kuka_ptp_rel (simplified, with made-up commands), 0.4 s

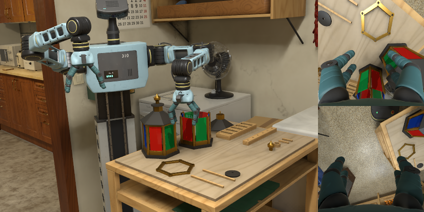R joints 116 39 -97 78 -72 104 130, 524 -219 374, 0 0 -100, 0 100 0, 112, tips 19 -66 131, 19 66 131, -19 66 131, -19 -66 131. L joints 95 34 -97 81 -85 87 -79, 541 167 190, -1 1 -100, -58 -81 0, 71, tips 19 44 131, 19 -44 131, -19 -44 131, -19 44 131. Torso joints 757. Base. Camera 1903 -381 616, -92 30 -24, 32 95 -6

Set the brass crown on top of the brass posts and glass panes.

R: PTP_REL {A1 0.07, A2 0.05, A3 0.03, A4 0.20, A5 0.03, A6 0.02, A7 0.16}
L: PTP_REL {A1 -8.43, A2 -16.78, A3 -1.30, A4 -24.17, A5 -1.98, A6 -5.98, A7 -8.05}
L: GRIP(71.1)
